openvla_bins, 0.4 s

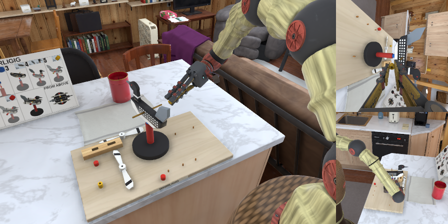R 18 -51 901, -70 67 -24, -28 -57 -77, 14. Base. Camera 692, -2 -80 -60

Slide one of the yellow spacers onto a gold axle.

128 126 121 92 112 162 0 128 128 128
